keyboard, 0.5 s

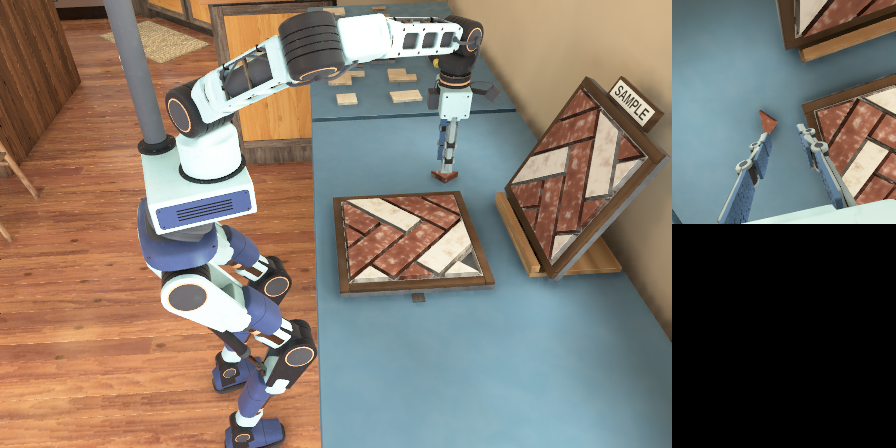R 229 668 1043, -1 100 0, -1 0 -100, 45. Base. Camera 1609, -2 63 77, 100 3 0

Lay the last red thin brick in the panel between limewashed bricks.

> d11 f18 w24 e4
